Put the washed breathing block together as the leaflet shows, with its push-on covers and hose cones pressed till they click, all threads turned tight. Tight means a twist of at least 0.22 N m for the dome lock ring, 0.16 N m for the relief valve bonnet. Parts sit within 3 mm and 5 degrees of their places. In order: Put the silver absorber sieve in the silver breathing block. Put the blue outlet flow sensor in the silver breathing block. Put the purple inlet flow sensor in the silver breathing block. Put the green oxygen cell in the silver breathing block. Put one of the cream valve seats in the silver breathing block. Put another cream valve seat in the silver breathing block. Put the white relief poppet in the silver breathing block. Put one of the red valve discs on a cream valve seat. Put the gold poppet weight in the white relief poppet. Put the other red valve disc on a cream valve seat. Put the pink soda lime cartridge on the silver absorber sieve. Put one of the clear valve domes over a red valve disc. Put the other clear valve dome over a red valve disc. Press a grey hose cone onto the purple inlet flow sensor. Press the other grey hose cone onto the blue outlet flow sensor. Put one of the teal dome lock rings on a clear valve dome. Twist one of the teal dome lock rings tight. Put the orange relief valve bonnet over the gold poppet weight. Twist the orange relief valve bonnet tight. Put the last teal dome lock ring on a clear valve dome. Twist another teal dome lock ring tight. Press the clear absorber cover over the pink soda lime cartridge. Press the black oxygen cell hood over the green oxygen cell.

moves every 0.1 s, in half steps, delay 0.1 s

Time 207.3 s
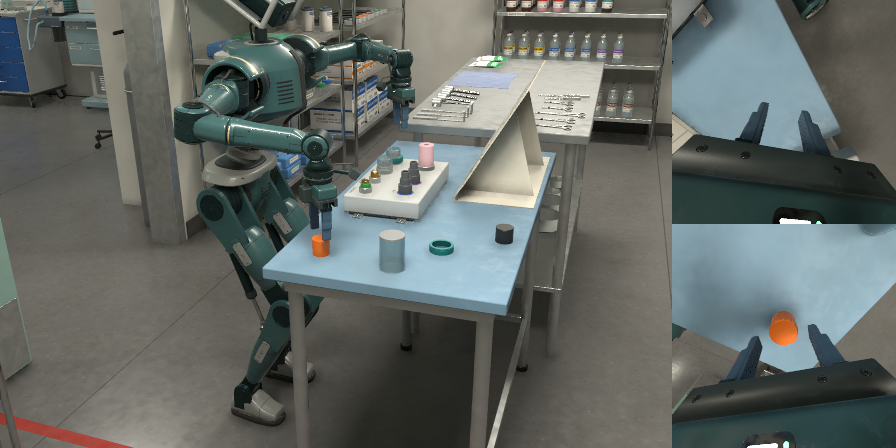C523 R486669642501600500539500408065e415604659 L551656834500600500461500592043e519603902

R500536500
R498528500
R498516500
R500508500
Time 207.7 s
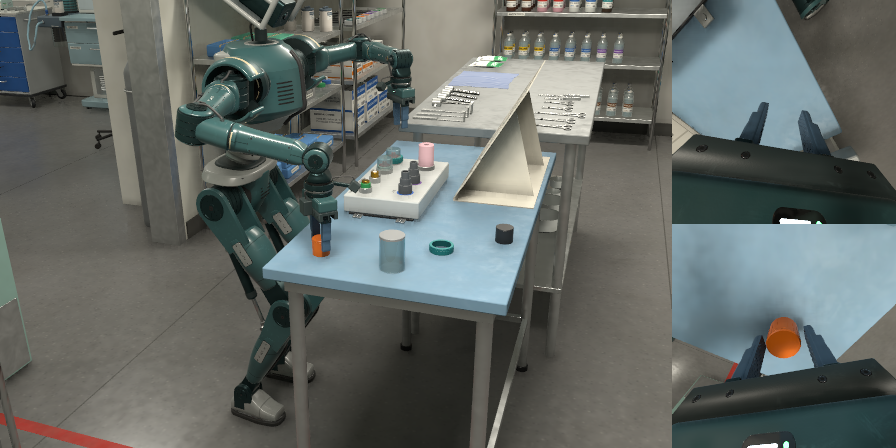C523 R486677642500600500539500408054e416605659 L550656834500600500461500592043e519603902

hold
hold
R500500500500500500483
hold
hold
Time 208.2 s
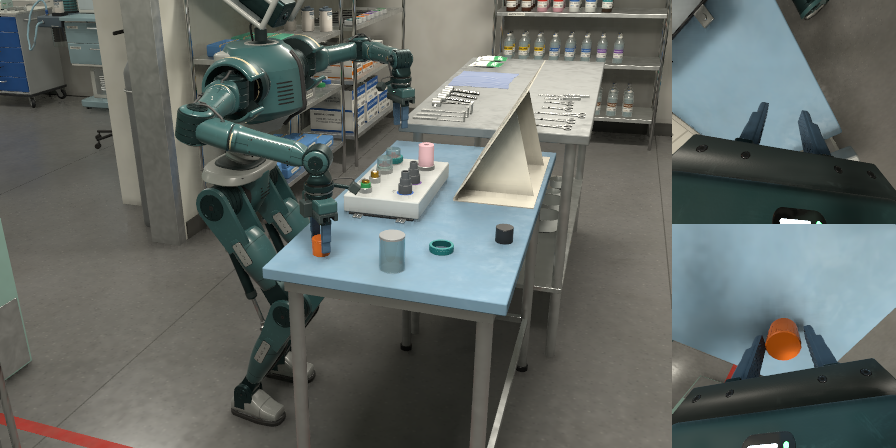C523 R486677642501600500539500408054e416605659 L550656834500600500461500592043e519603902

hold
hold
hold
R500500500500500500495
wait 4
R504482510500496500500
R511464525500488500500
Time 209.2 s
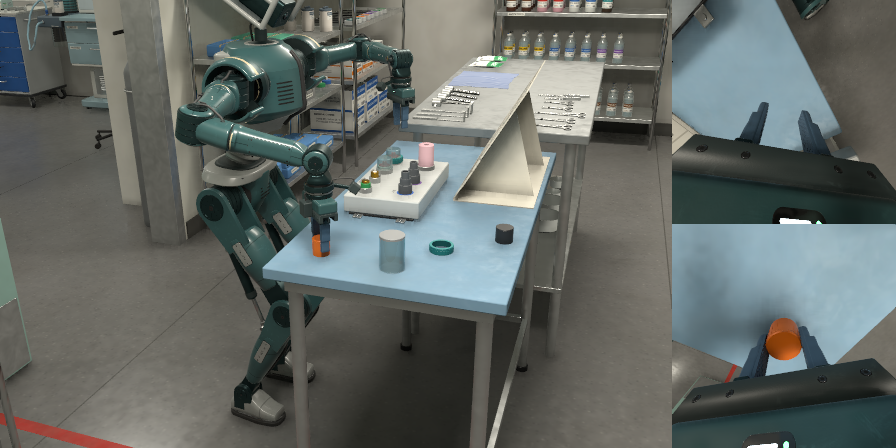C523 R486677642501600500539500408041e416605659 L550656834500600500461500592043e519603902

R522454549500464500500
R532452576502438500500
R539450594500422500500
R543454604500414500500
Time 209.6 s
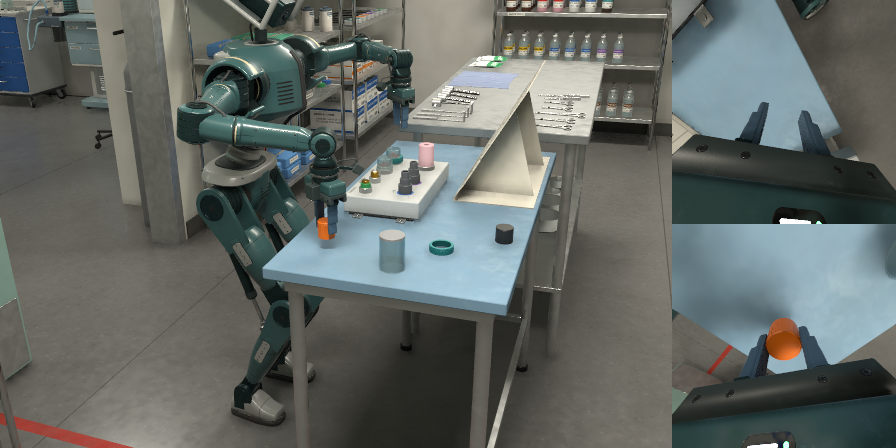C523 R491668653501600500562500422041e418604659 L550656834500600500461500592043e519603902

R545458608502412502500
R545460608502412502500e568484499 Le500502500
R547462610500412500500e574480504
R547466610500412500500e580482508
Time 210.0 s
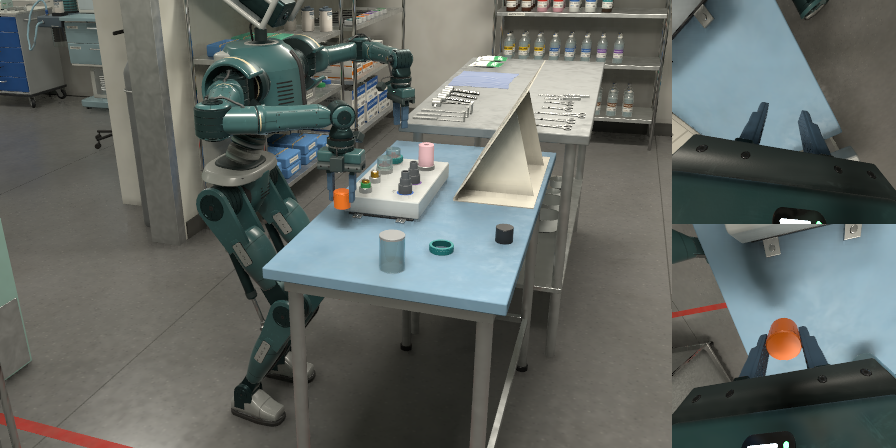C523 R501658676500600500597500478041e429602658 L550656834500600500461500592043e519603902

R545470610502412500500
R547472612502412500500
R546478614502412500500
R547482612500414500500
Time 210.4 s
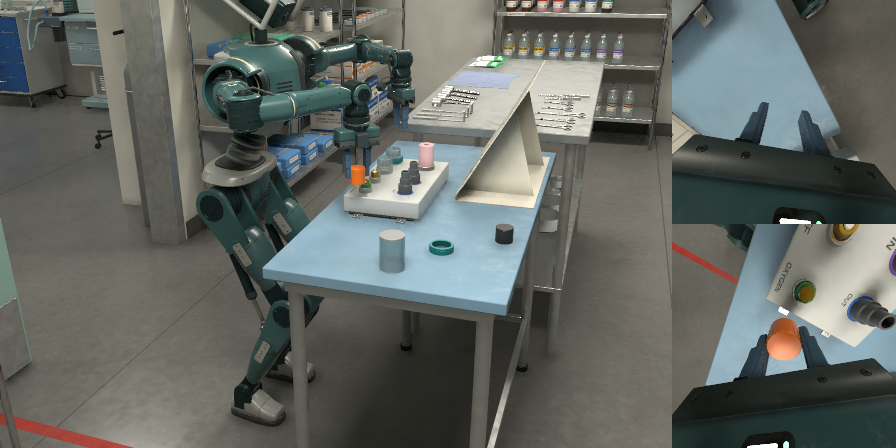C523 R511652700500600500590500544041e449599661 L550656834500600500461500592043e519604902

R543490604500420498500
R537500594502430498500e576492544
R529510571502452500500
R520516549502474500500
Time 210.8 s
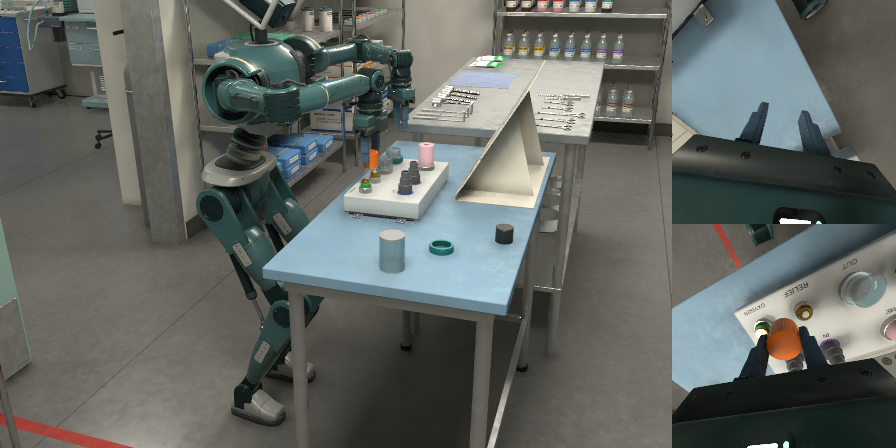C523 R521649723501600500548500588041e469597671 L550656834500600500461500592043e519604902

R509520524
R502520506
R500512500
R500506498
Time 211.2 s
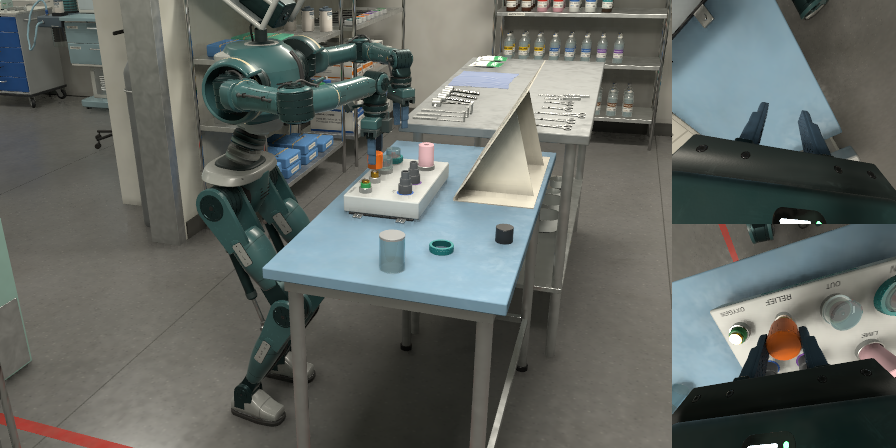C523 R524653729500600500538499593041e475599674 L550656834500600500461500592043e519604902

hold
hold
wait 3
R500502500
R498506502
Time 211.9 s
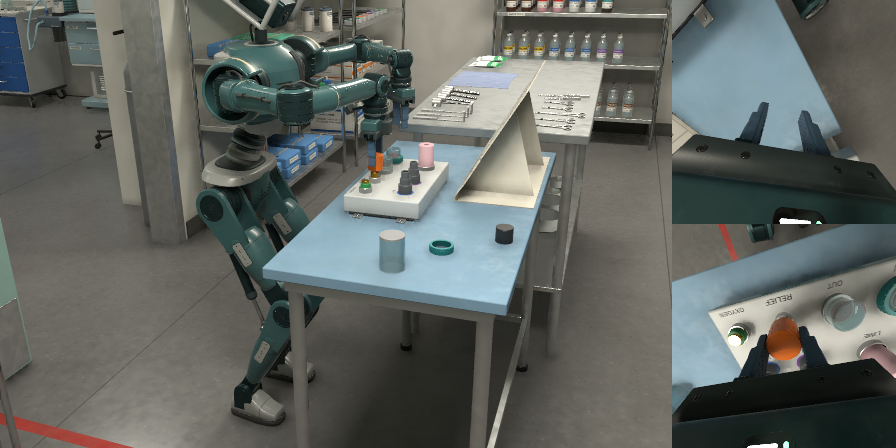C523 R524654729501600501538499592041e474599674 L550656834500600500461500592043e519604902

R498510502
R500512500
R500510500
R500510500
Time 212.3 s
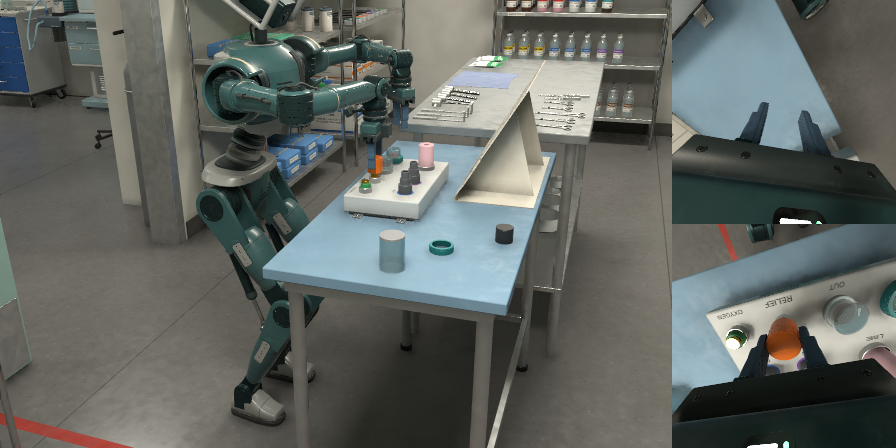C523 R524656729500600501538499592041e474600674 L550656834500600500461500592043e519604902

R500510500
R500510500
R500510500
R500510500
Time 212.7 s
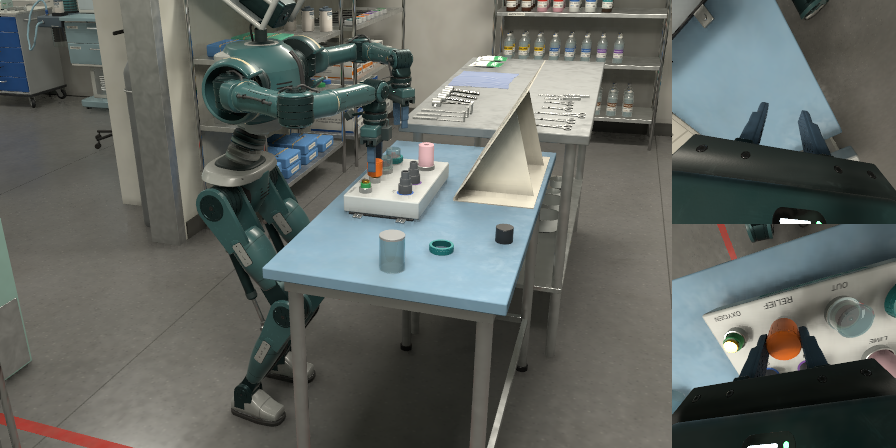C523 R524659729500600501538499592041e474601674 L550656834500600500461500592043e519604902

R500510500
R500510500
R500510500
R500510500
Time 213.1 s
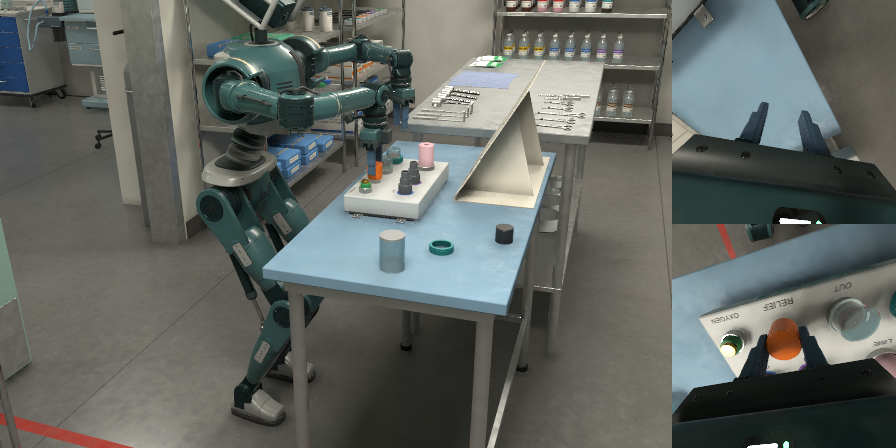C523 R524661729500600500538499592041e475602674 L550656834500600500461500592043e519604902

R500508500
hold
R500500500
hold
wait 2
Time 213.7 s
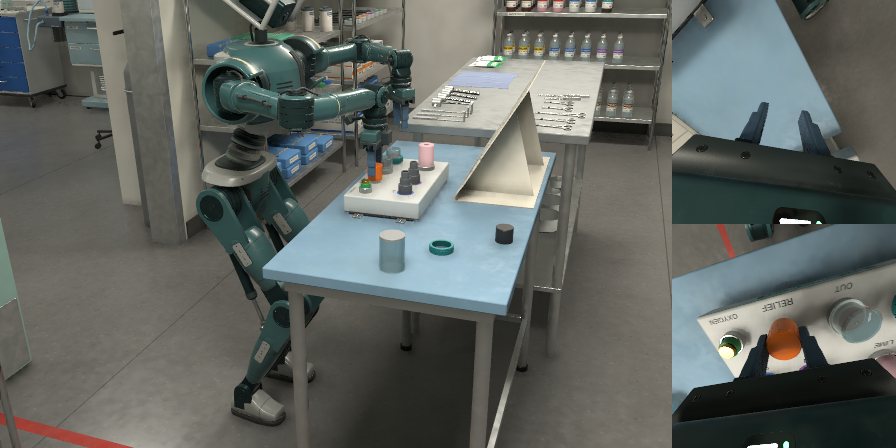C523 R524661730501600501538499592041e475603674 L550656834500600500461500592043e519604902

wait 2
R500500500500544500500
R500500500500588500500
R500500500500602500500
R500500500500604500500
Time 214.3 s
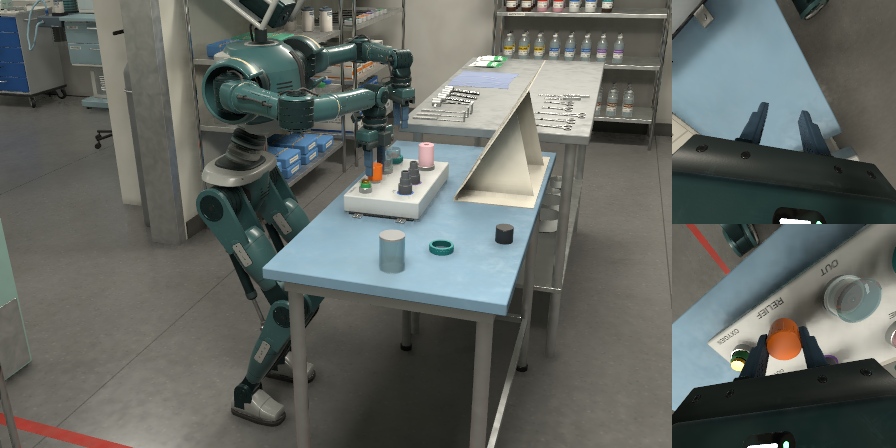C523 R524662729501600500573499569041e475603674 L550656834500600500461500592043e519604902

R500500500500604500500
R500500500500604500500e502498500
R500500500500604500500
R500500500500604502500
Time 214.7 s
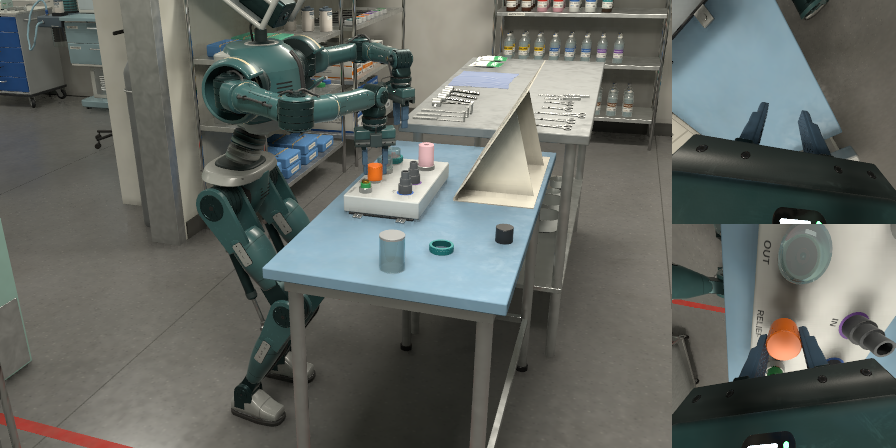C523 R523662729501600500600499496041e474603674 L550656834500600500461500592043e519604902

R500500500500604502500
R500500500500600500500e500498498
R500500500500576500500
R502500500500548500500
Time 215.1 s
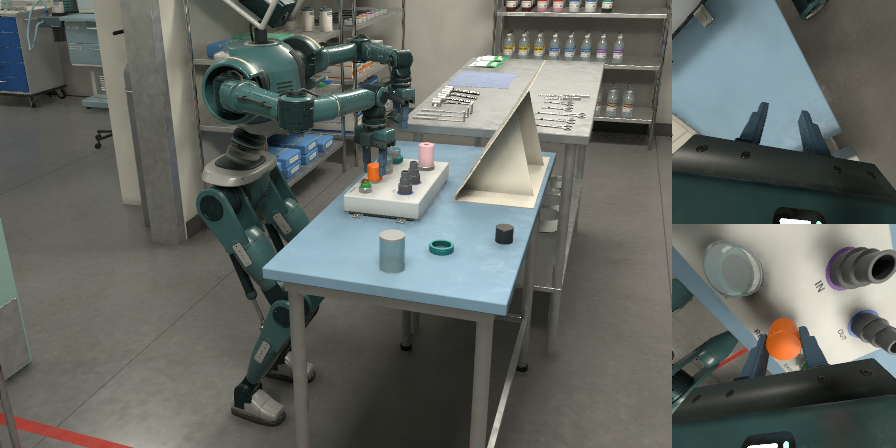C523 R523662729501600500571499429041e475604674 L550656834500600500461500592043e519604902

R502500500500536500500
R502500500500536500500
R502500500500534500500
R502500500500538500500
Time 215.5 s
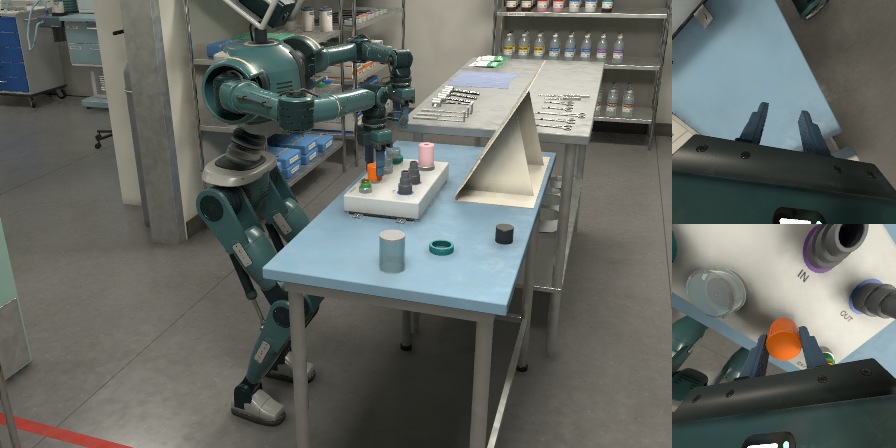C523 R523662729501600500547499412041e475604674 L550656834500600500461500592043e519604902

R502500500500564500500e502498500
R502500500500590500500
R502500500500602500500
R502500500500604500500e500496498
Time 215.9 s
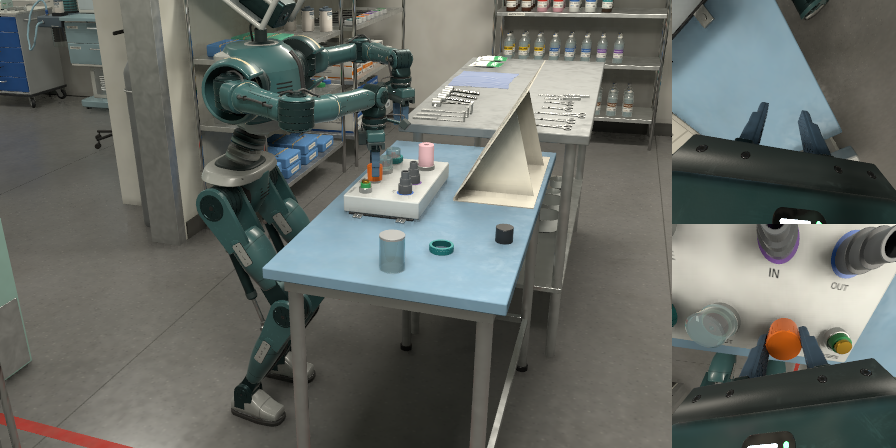C523 R523662729501600500495500400041e475604674 L550656834500600500461500592043e519604902

R502500498500604500500
R502500498500604500500
R502500498500606500500
R502500498500606500500
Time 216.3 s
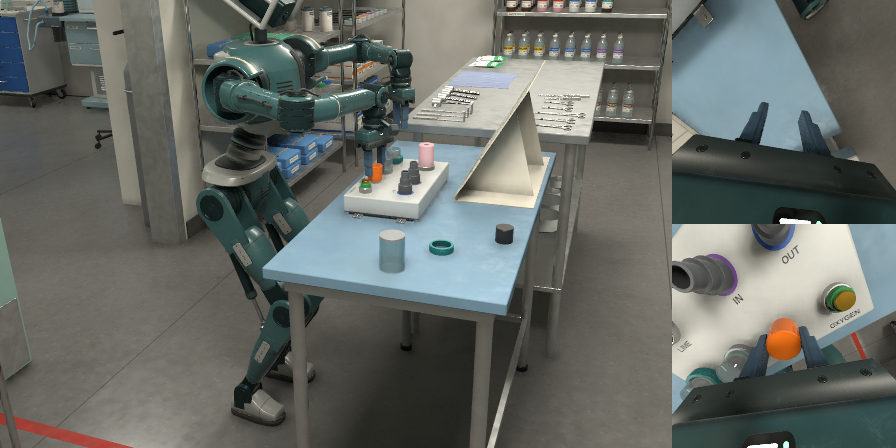C523 R523662730500600500425500434041e475604674 L550656834500600500461500592043e519603902

R502500498500604500500
R502500498500604500500e500496498
R500500498500606500500
R500500498500598500510
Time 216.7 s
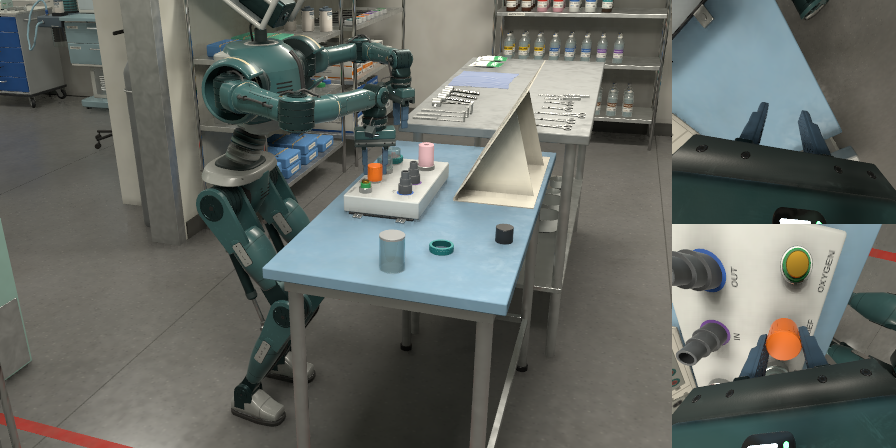C523 R523662730500600500400500507041e475604674 L550656834500600500461500592043e519604902

R500500498500560500507
R500500498500522500500
hold
R500500500500492500500
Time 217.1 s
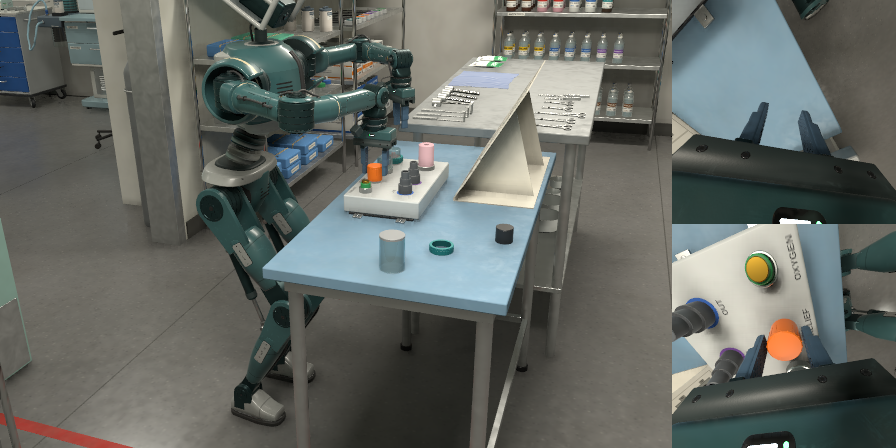C523 R524662729500600500410500544048e475604674 L550656834500600500461500592043e519604902

R500500500500452500500
R500500500500412500500
R500500500500394500500
R500500502500392500500e500494498
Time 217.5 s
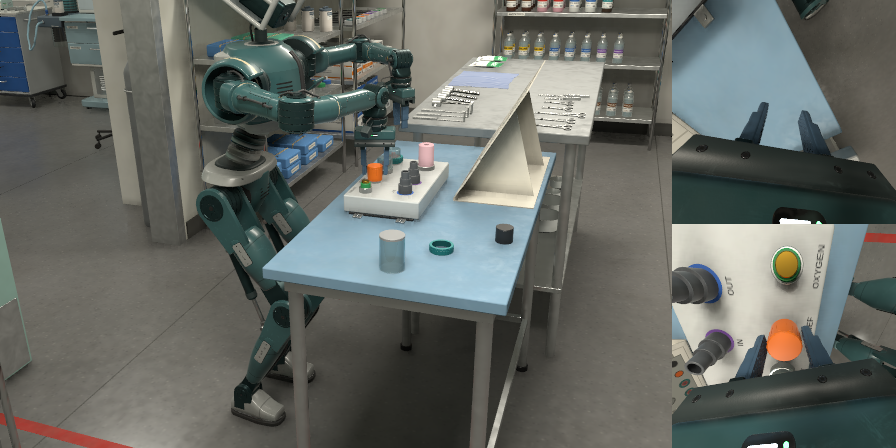C523 R524662729500600500400500500048e475604674 L550656834500600500461500592043e519604902

R500500502500392498500
R500500500500390498500
R500500500500390500500
R500500500500392500500
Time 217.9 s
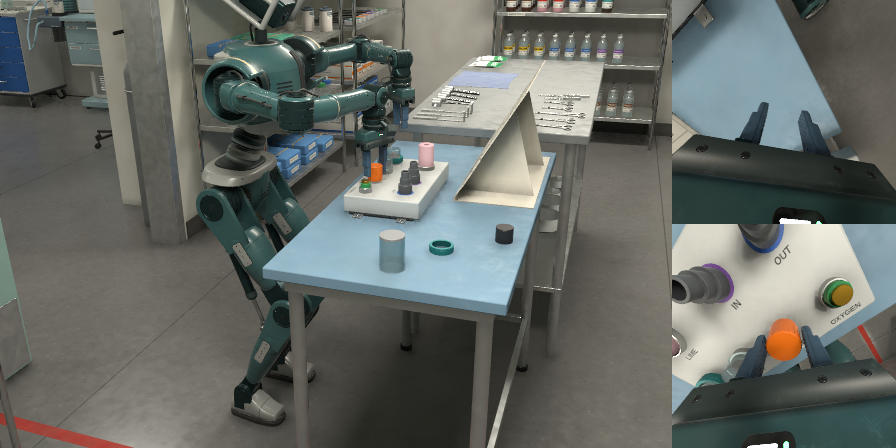C523 R523662729501600500433501426048e475604674 L550656834500600500461500592043e519604902

R500500500500392500500
R500500500500390500500e500496498
R500500500500390500500
R500500500500392500500
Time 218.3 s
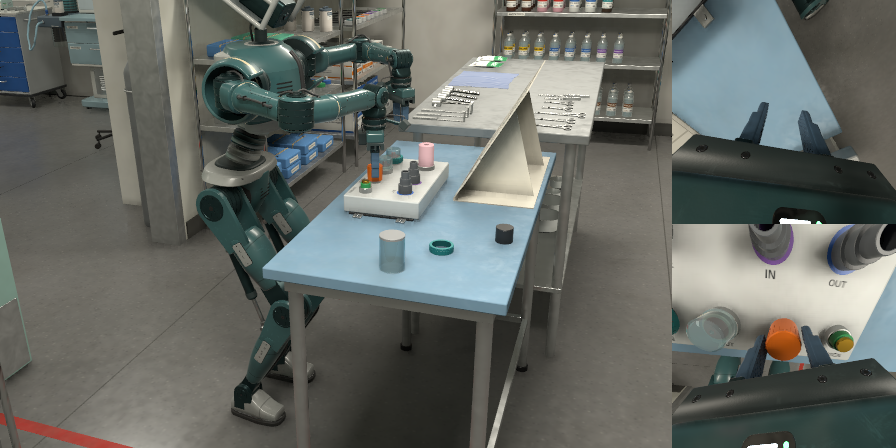C523 R524662729501600500509500400048e475604674 L550656834500600500461500592043e519604902

R500500500500392500500
R500500500500390500500
R500500500500390500500e500496498
R500500500500392500500
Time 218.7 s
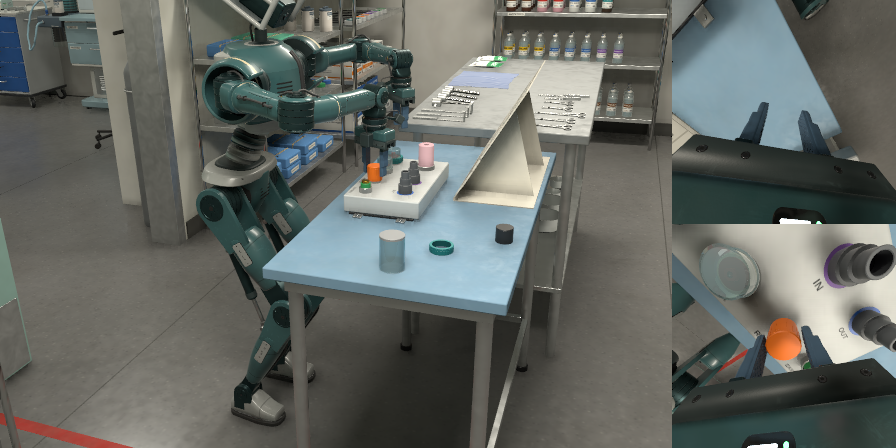C523 R523662729500600500580500440048e475604674 L550656834500600500461500592043e519604902

R500500500500392500500
R500500500500392500500
R500500500500390500500
R500500500500390500500
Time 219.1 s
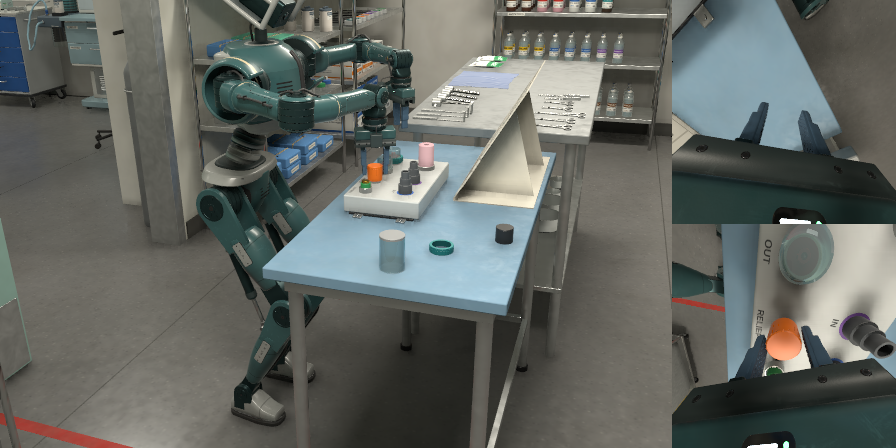C523 R524662729501600500598499518048e475604674 L550656834500600500461500592043e519604902

R500500500500392500500e500496498
R500500500500392500500
R500500500500392500500
R500500500500392500500
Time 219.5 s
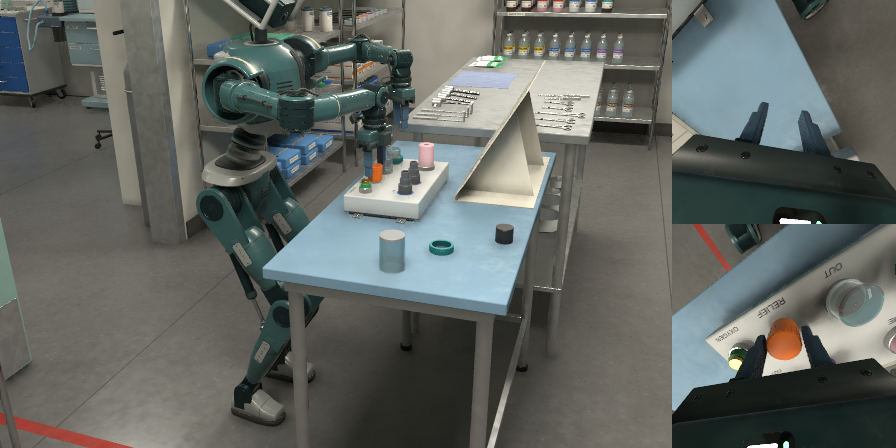C523 R523662729501600500553500585048e475603674 L550656834500600500461500592043e519604902

R500500500500390500500
R500500500500390500500e500496498
R500500500500392500500
R502500500500398500500
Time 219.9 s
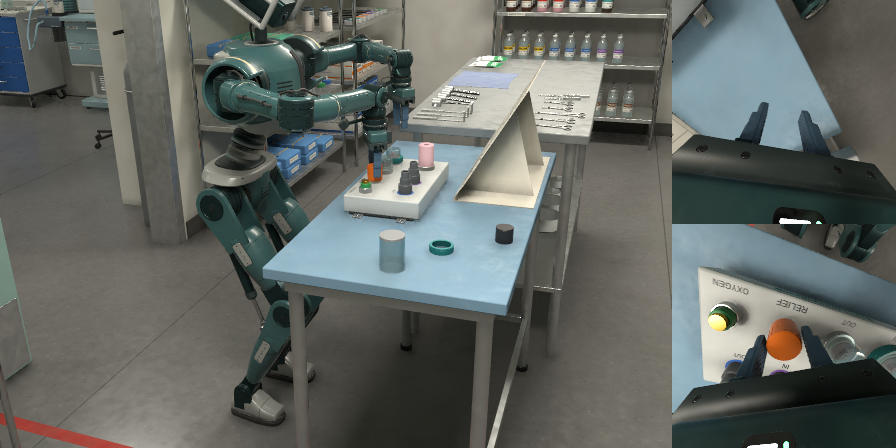C523 R523662729501600500474500596048e475603674 L550656834500600500461500592043e519603902

R500500500500436500500
R500500500
hold
R500500500500500500489
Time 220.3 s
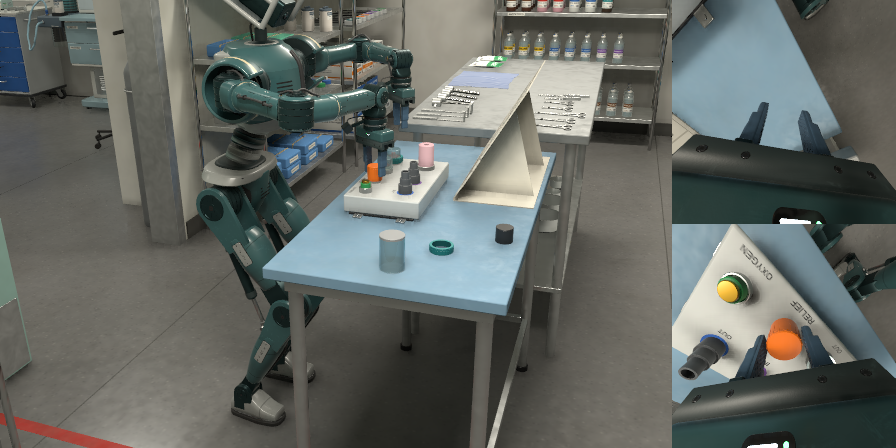C523 R524662729501600500439500579048e475603674 L550656834500600500461500592043e519603902

hold
R500500500
hold
hold
R500500498500500500495
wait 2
R500500498500544500500
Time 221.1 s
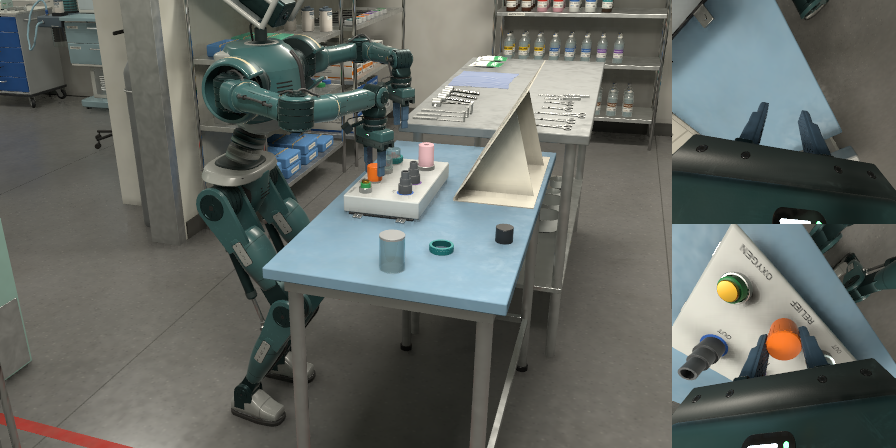C523 R523662730501600500439500579041e475603674 L550656834500600500461500592043e519603902

R500500498500586500500
R500500498500600500500e502496500
R500500498500604500500
R500500498500604500500
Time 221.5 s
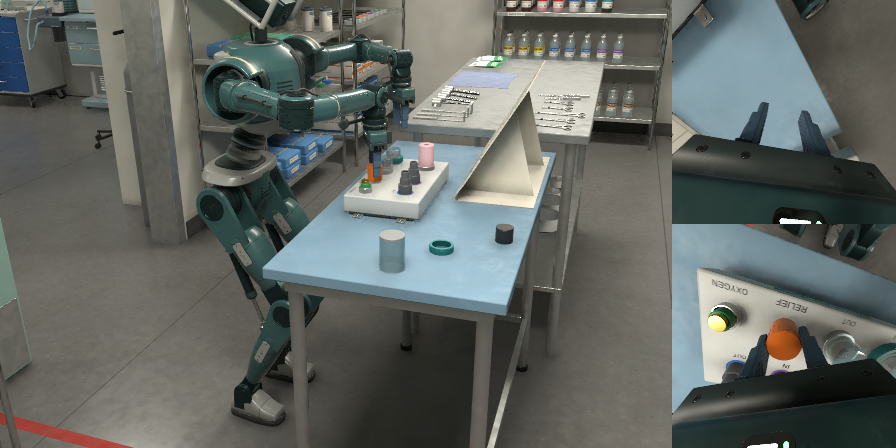C523 R523662730501600500495500600041e475603674 L550656834500600500461500592043e519603902

R500500498500602500500
R500500498500602500500
R500500498500598500500e502496500
R500500500500574500500
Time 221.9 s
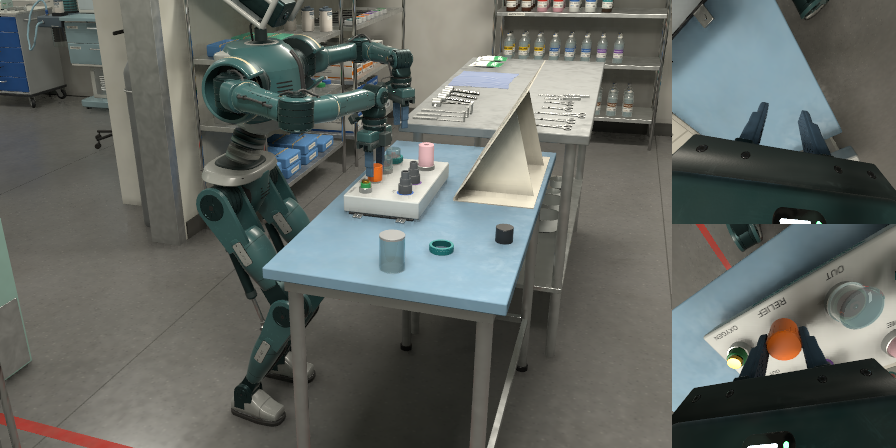C523 R523662729501600500566499575041e475604674 L550656834500600500461500592043e519603902

R500500500500548500500
R500500498500538500500
R500500498500534500500
R500500498500534500500
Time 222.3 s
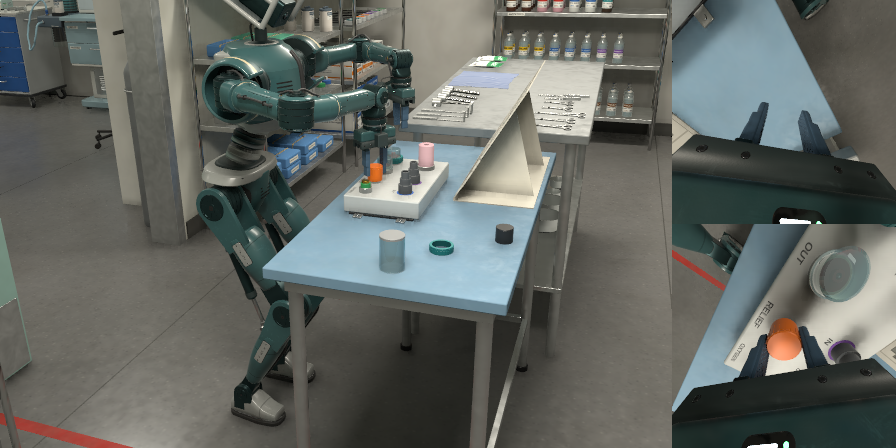C523 R523662730501600500589499545041e475603674 L550656834500600500461500592043e519603902

R500500498500538500500
R500500500500562500500
R500500500500588500500e500498498
R500500500502600500500
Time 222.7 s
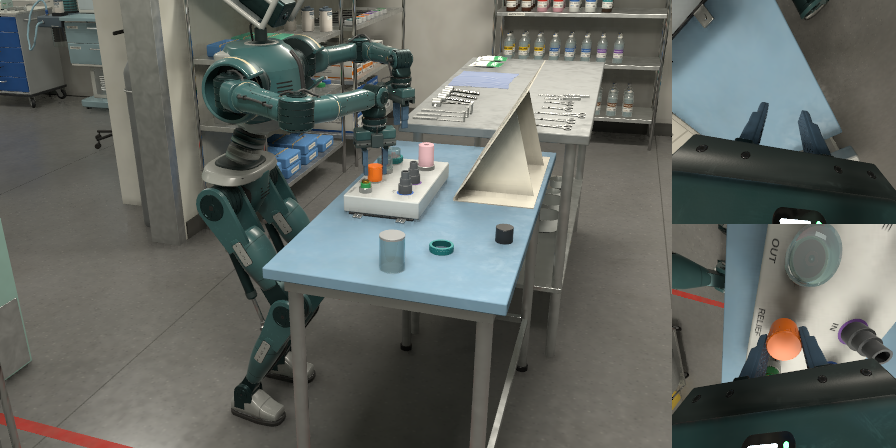C523 R523662729501600500600499506041e475604674 L550656834500600500461500592043e519603902

R500500500502602500500
R500500498500602500500
R500500498500602500500e502498500
R500500498500602500500
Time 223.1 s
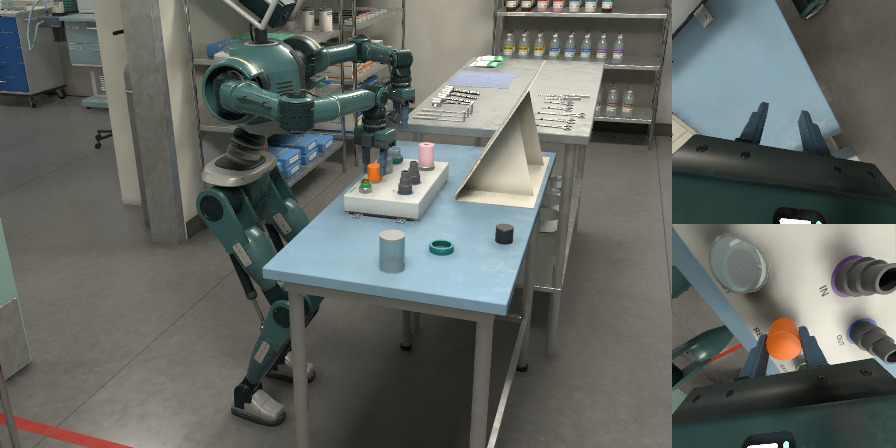C523 R523662729501600500576499435041e475604674 L550656834500600500461500592043e519604902

R500500500500602500500
R500500500500602500500
R500500500500596500500e500496498
R500500500500572500500
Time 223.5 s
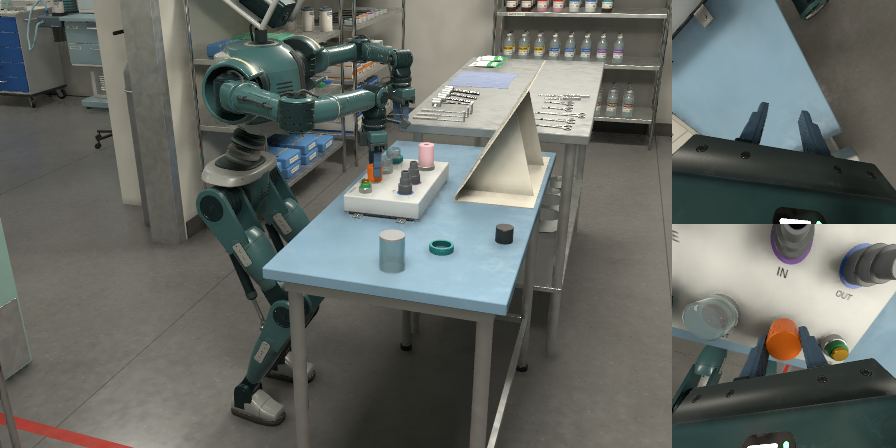C523 R523662729501600500509500400041e475604674 L550656834500600500461500592043e519604902

R500500500500548500500
R500500500500536500500
R500500500500534500500
R500500500500534500500
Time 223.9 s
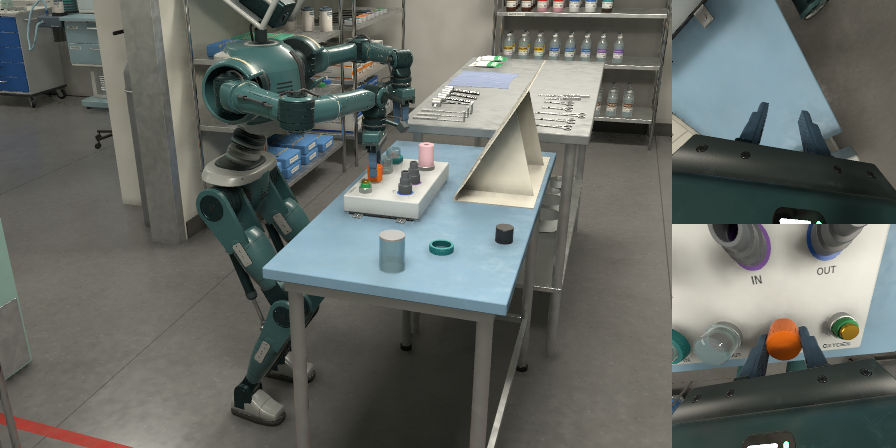C523 R523662729501600500472500404041e475604674 L550656834500600500461500592043e519604902

R500500500500538500500
R500500500500562500500
R500500500500588500500
R500500500500598500500e498494496
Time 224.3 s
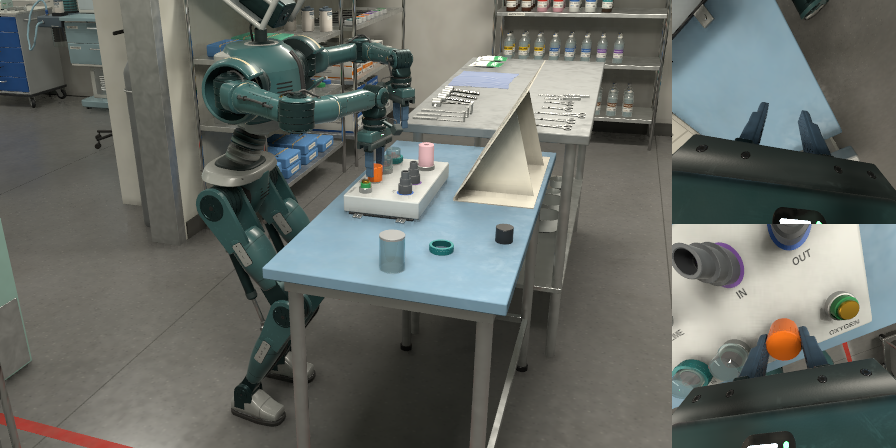C523 R523662729501600500436500423041e475604674 L550656834500600500461500592043e519604902

R500500500500600500500
R500500500500602500500
R500500500500602500500
R500500500500602500500
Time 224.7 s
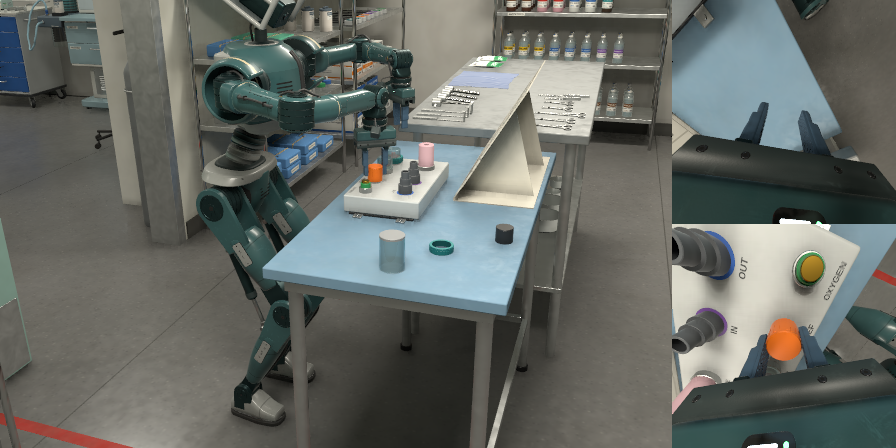C523 R523662729500600500401500490041e475604674 L550656834500600500461500592043e519604902

R500500500500596500510
R500500500500560500507
hold
hold
